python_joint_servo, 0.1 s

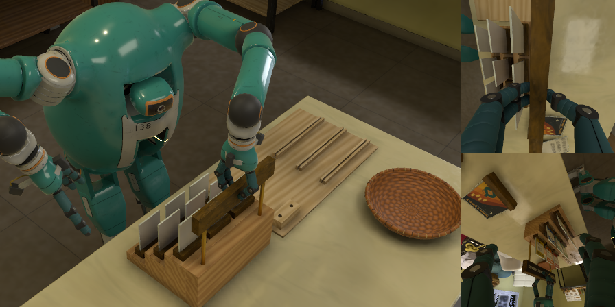R joints 72 119 -56 111 136 -69 -144, 379 -391 1094, 22 42 -88, -89 45 -1, 126, tips 0 -75 146, 12 74 147, -12 74 147. L joints 119 17 -88 49 -66 90 60, 531 -73 1041, -3 -1 -100, 100 9 -3, 16, tips 0 17 145, 12 -16 146, -12 -16 147. Torso joints 468. Base. Camera 1231 -852 2025, -52 56 -64, 70 71 5
right.servo_j([1.253, 2.077, -0.983, 1.931, 2.366, -1.213, -2.510])
right.gripper.move(0.126)
right.move_thumb(0.000, -0.075, 0.146)
right.move_index(0.012, 0.074, 0.147)
right.move_middle(-0.012, 0.074, 0.147)
left.servo_j([2.083, 0.296, -1.543, 0.851, -1.152, 1.566, 1.055])
left.gripper.move(0.016)
left.move_thumb(0.000, 0.017, 0.145)
left.move_index(0.012, -0.016, 0.146)
left.move_middle(-0.012, -0.016, 0.147)
torso.move(0.468)
base.move(0.000, 0.000, 0.000)

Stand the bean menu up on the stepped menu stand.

left.servo_j([2.076, 0.299, -1.545, 0.866, -1.156, 1.556, 1.063])
left.gripper.move(0.001)
left.move_thumb(0.000, -0.006, 0.133)
left.move_index(0.012, 0.003, 0.138)
left.move_middle(-0.012, 0.004, 0.138)
